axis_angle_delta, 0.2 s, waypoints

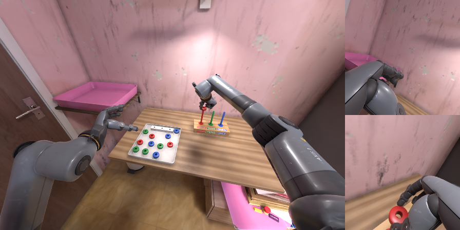R 779 -320 189, 34 11 -93, 23 -97 -3, 19, tips 17 22 123, 26 70 125, 6 45 63, -14 43 56. L 520 116 333, 61 -68 -42, -80 -52 -30, 96, tips 17 13 122, 29 -106 124, 6 -107 125, -18 -107 121. Camera 137 -12 603, 81 -11 -58, -13 -99 0

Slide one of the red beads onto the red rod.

right position: 0.2 0.0 -1.2; rotation: -0.02 -0.71 0.70 0.1; gripper: 0.3; thumb: 0.4 2.0 -0.5; index: -0.2 -1.9 -0.6; middle: 0.0 0.0 0.0; ring: 0.0 0.0 0.0
left position: 0.0 0.0 0.0
